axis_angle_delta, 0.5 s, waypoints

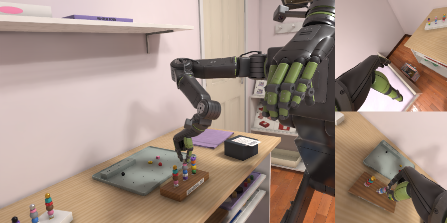R 415 -256 117, 0 0 -100, 33 -94 0, 2, tips 15 34 125, 16 58 127, 7 44 64, -10 41 57, -22 42 52. L 509 228 403, 0 0 -100, -100 0 0, 96, tips 15 12 123, 21 -106 124, 4 -106 125, -13 -107 122, -28 -104 102. Base. Camera 934 502 511, -51 -83 -22, -84 53 -7

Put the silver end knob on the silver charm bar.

right position: 0.0 0.0 0.0; gripper: 0.6; thumb: -0.9 -0.2 0.0; index: 0.9 0.2 0.0; middle: 0.0 0.0 0.3; ring: 0.0 -0.1 0.3; little: 0.0 -0.1 0.2
left position: 0.0 0.0 0.0; rotation: 0.16 -0.98 -0.07 0.1
base: 0.0 0.0 0.0
